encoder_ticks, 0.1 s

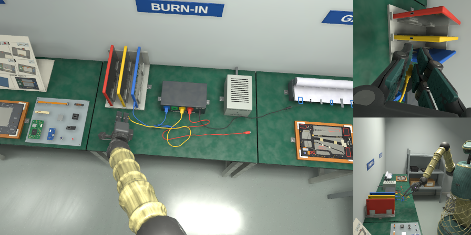R joints 139 -11 8 99 62 24 72, 941 -113 178, 79 -21 -58, 41 -51 75, 11. Torso joints 554. Base. Camera 468 -171 1306, 31 -13 -94, -39 -92 0
3628,1926,2136,3173,2756,2317,2867,11,554,0,0,2048

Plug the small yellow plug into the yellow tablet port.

3593,1899,2157,3136,2869,2444,2776,6,553,0,0,2048
